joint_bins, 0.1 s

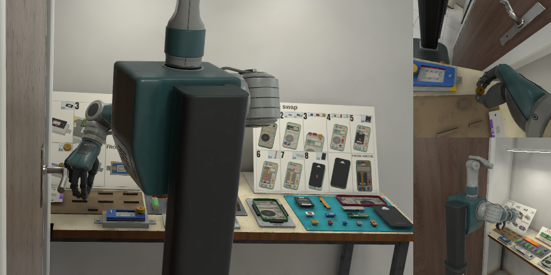R joints 69 -2 -79 27 106 -91 -114, 571 59 64, -2 3 -100, -75 66 3, 17, tips 14 29 124, 24 60 126, 6 62 125, -10 42 56, -22 41 51. Torso joints 778. Base. Camera -1098 444 768, 88 -39 -29, -38 -92 9

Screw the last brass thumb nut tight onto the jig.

130 118 124 112 122 116 103 5 128 128 128 128 128 128 128 128 128 128 128 128 128 128 128 128 128 128 128
